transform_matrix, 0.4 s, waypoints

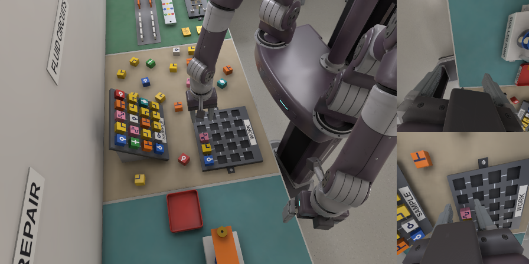R 383 -42 77, 0 1 -100, -98 19 0, 50. L 266 401 167, -1 -1 -100, 91 -42 0, 94. Base. Camera 572 498 868, -17 -52 -84, -94 34 -2
right matrix: -0.185 -0.983 0.005 0.383 -0.983 0.185 0.008 -0.042 -0.008 -0.004 -1.000 0.077; gripper: 0.050
left matrix: 0.424 0.905 -0.007 0.266 0.905 -0.425 -0.014 0.401 -0.015 -0.001 -1.000 0.167; gripper: 0.094
base: 0.000 0.000 0.000

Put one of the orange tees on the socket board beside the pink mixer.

right matrix: -0.210 -0.978 0.002 0.354 -0.978 0.210 -0.001 -0.187 0.001 -0.002 -1.000 0.076
left matrix: 0.425 0.905 -0.007 0.266 0.905 -0.425 -0.013 0.400 -0.015 -0.001 -1.000 0.167
